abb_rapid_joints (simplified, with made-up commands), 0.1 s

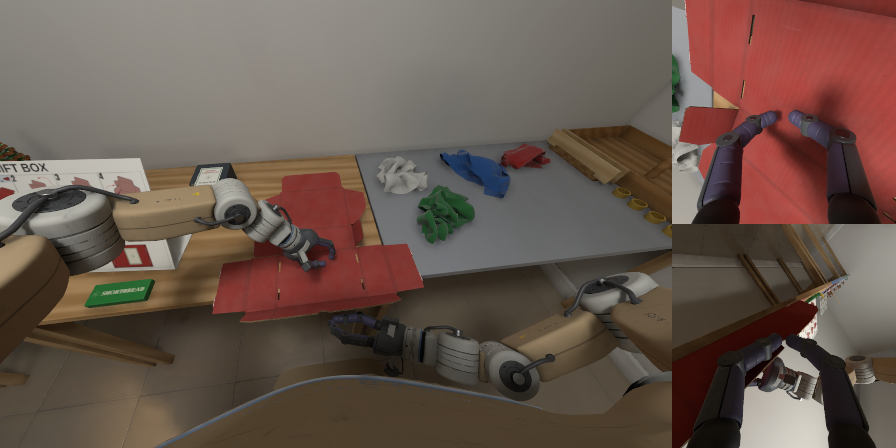R joints 38 43 -120 120 40 -10 -24, 238 -29 852, 43 85 -29, -61 51 61, 3, tips 0 -10 146, 0 10 147. L joints 78 10 -103 77 -42 1 86, 413 -21 823, 5 -52 -85, -35 79 -50, 12, tips 0 13 145, 0 -16 146. Torso joints 508. Base. Head -7 51. Camera 94 -10 1372, 63 -8 -77, -12 -99 0
T_ROB_R: MoveAbsJ [37.8,43.3,-119.9,120.3,39.7,-10.3,-24.1], v10, fine, tool0;
T_ROB_R: g_MoveTo 3.5;
T_ROB_R: Set_thumb [0.0,-10.3,146.0];
T_ROB_R: Set_index [0.0,9.8,146.7];
T_ROB_L: MoveAbsJ [78.0,10.3,-103.3,77.3,-42.0,1.2,86.1], v10, fine, tool0;
T_ROB_L: g_MoveTo 12.3;
T_ROB_L: Set_thumb [0.0,13.4,144.6];
T_ROB_L: Set_index [0.0,-15.5,146.2];
Set_torso [508.3];
Set_base [0.0,0.0,0.0];
Set_head [-7.1,50.7];

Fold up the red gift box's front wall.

T_ROB_R: MoveAbsJ [40.2,44.1,-119.0,121.8,37.5,-12.5,-21.3], v100, fine, tool0;
T_ROB_R: g_MoveTo 4.2;
T_ROB_R: Set_thumb [0.0,-10.9,146.5];
T_ROB_R: Set_index [0.0,9.7,146.8];
T_ROB_L: MoveAbsJ [77.1,9.9,-103.9,76.2,-41.6,1.3,85.5], v80, fine, tool0;
T_ROB_L: g_MoveTo 39.2;
T_ROB_L: Set_thumb [0.0,40.4,150.6];
Set_base [0.0,0.1,0.0];
